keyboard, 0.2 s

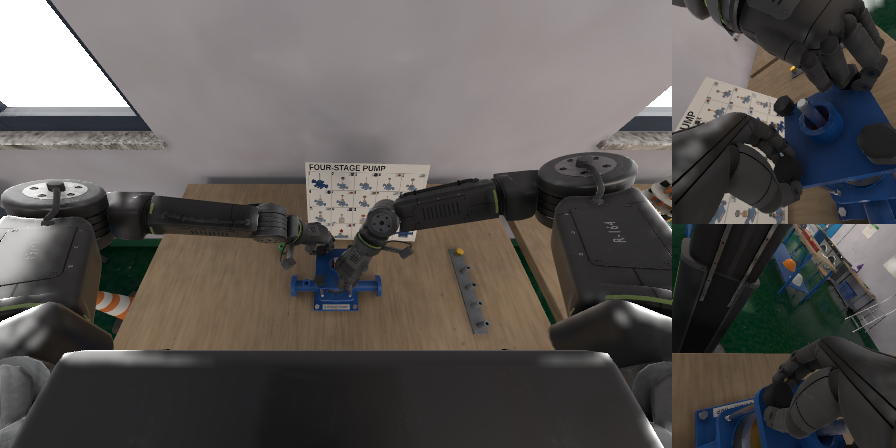R 44 567 189, 1 100 1, -71 1 -70, 21, tips 12 22 104, 20 56 105, 5 56 105, -9 34 54, -18 33 49. L -44 567 273, -2 100 -1, -92 -2 -40, 21, tips 12 -24 103, 20 -58 105, 5 -58 105, -8 -34 54, -18 -33 49. Base. Head 0 57. Camera 1589, 0 84 54, 100 0 0

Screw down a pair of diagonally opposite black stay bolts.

R> d1 e15 x16 thumb 0 4 -2 index 0 -2 -1 middle 0 -3 -2 little 0 0 -2 L> r1 w2 e14 x16 thumb 2 -8 -5 index -1 4 -2 middle 0 5 -3 little 1 0 -1
